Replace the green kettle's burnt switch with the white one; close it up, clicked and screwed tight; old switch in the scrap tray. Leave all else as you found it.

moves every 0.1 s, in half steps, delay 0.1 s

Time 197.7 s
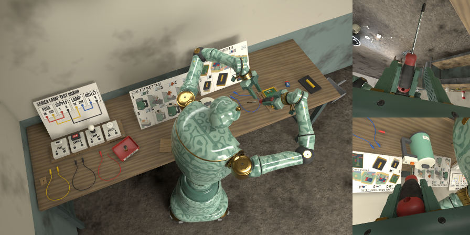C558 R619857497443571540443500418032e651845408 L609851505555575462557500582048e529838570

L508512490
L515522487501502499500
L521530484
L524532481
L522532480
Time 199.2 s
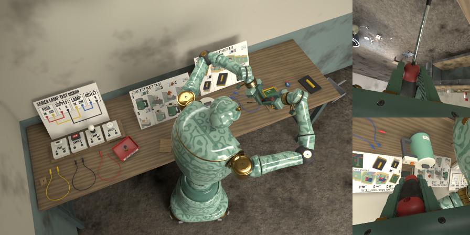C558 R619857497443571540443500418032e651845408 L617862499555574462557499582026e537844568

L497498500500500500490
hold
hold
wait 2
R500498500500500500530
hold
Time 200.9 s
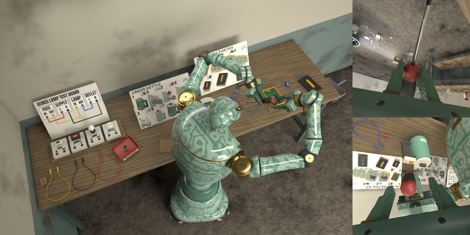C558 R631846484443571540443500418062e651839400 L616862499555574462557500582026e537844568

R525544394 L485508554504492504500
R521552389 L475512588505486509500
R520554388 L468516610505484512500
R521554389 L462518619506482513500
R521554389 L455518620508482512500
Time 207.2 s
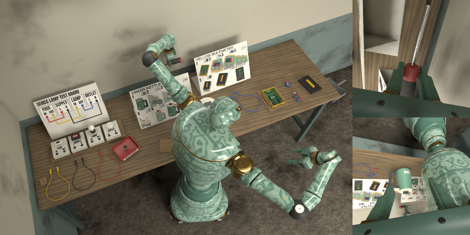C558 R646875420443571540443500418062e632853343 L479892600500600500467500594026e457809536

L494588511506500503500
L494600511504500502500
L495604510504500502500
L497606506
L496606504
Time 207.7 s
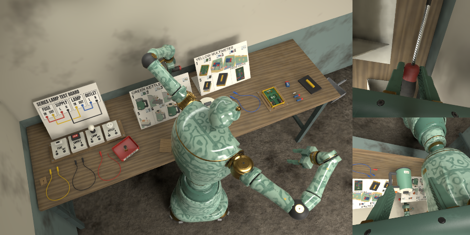C558 R645875420443572540443500418062e632853343 L477917603498600503467496594026e455821544

L497606506
L498606504
L497602503
L497596503
L497586503
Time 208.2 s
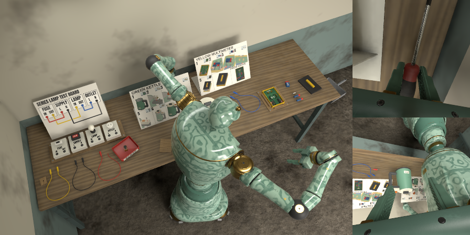C558 R645875420443572540443500418062e632853343 L477946604498600503467496594026e458837555

L497572503
L497552503
L499534501
L497520500
L500510500500500500520
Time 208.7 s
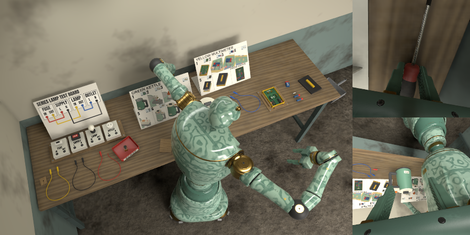C558 R645875420443572540443500418062e632853343 L477962605498600504467496594026e462850560

hold
hold
hold
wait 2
L499488499
L499472499
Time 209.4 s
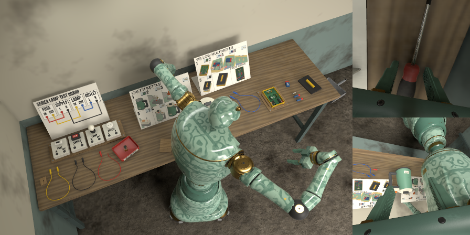C558 R645875420443572540443500418062e632853343 L477963605498600504467496594046e463851561

L501448499
L502426496
L502408496
L502396496
L502386496
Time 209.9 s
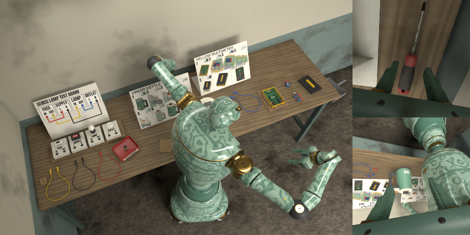C558 R645875420443572540443500418062e632853343 L477947604498600504467495594046e459839556

L503382494
L503380494
L502382493
L502384493
L506382492e504442456
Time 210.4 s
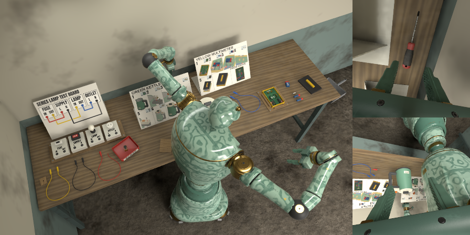C558 R645875420443572540443500418062e632853343 L477918603498600504467495594046e455821544

L516386485499498499500
L529394479496500498500e499468463
L542404475494500497500e486494472
R500498500 L548416473493500495500e485504484
L538440479494500497500e489508494
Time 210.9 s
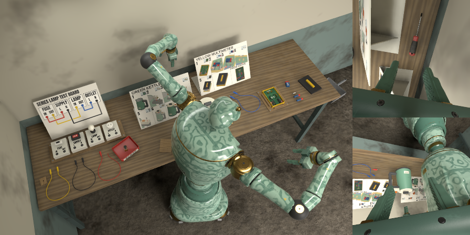C558 R646875420443572540443500418062e632853343 L482888598498600503467496594046e455810533

L525464486496500498500e491510502
L513484494e496508504
L503496497e500504503
hold
hold
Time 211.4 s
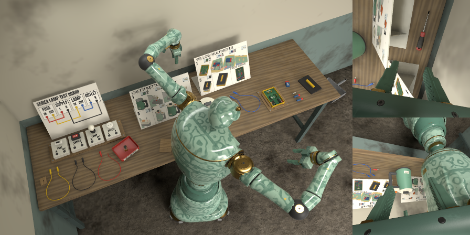C558 R646875420443572540443500418062e632853343 L489876594500600500467500594046e453812533

L500498500
hold
hold
hold
hold
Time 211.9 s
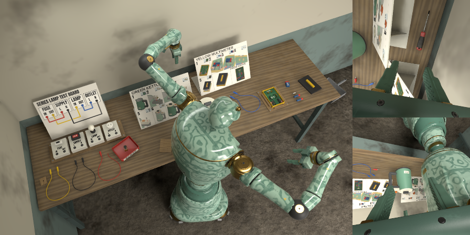C558 R646875420443572540443500418062e632853343 L489876594500600500467500594046e453812533

hold
hold
hold
hold
hold
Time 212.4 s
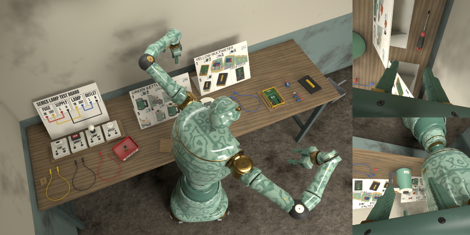C558 R646875420443572540443500418062e632853343 L489876594500600500467500594046e453812533

done
